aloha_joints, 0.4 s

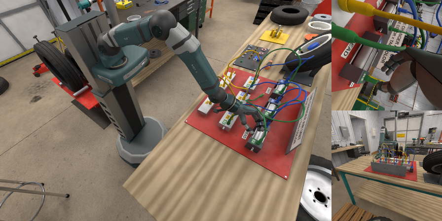R joints -5 63 80 -29 -71, 825 38 964, 70 -51 -50, 59 81 0, 27, tips 15 26 124, 24 68 125, 6 68 125. Torso joints 738. Base. Camera 713 -445 1570, -39 49 -78, 84 54 -8
[-0.084, 1.099, 1.397, -0.512, -1.238, 0.28, 0.015, 0.026, 0.124, 0.024, 0.068, 0.125, 0.006, 0.068, 0.125, 0.738, 0.000, 0.000, 0.000]

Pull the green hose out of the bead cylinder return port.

[-0.059, 1.178, 1.269, -0.463, -1.240, 0.28, 0.015, 0.026, 0.124, 0.024, 0.069, 0.126, 0.006, 0.068, 0.125, 0.738, 0.000, 0.000, 0.000]
